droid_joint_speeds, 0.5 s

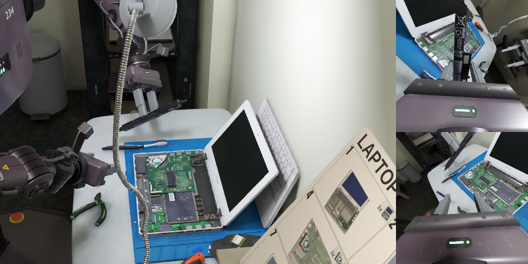R joints 84 71 -117 133 -15 5 65, 341 -36 151, 13 83 -54, 97 -22 -10, 56. L joints 77 97 -107 132 -21 9 99, 388 192 148, 41 -67 -62, -45 -74 50, 40. Torso joints 559. Base. Camera 718 -893 916, -14 79 -59, 98 21 4

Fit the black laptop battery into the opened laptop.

[-0.41, -0.24, -0.01, -0.24, 0.70, 0.43, -0.39, 0.49, -0.15, -0.04, -0.15, -0.08, 0.46, 0.44, -0.59, 0.68, 0.000, 0.000, 0.000, 0.000]
